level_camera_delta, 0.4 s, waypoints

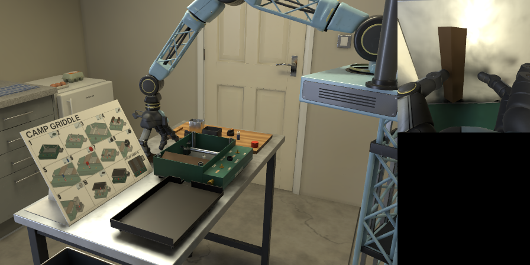R -185 580 1451, 0 100 0, 53 0 85, 63, tips 0 -44 169, 30 123 159, 0 42 171, -30 122 159. Base. Camera 611, 0 33 94, 100 1 0

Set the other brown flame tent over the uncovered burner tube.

R498493497500500500499t500501500i500502498m500500499r500503497 B500500500
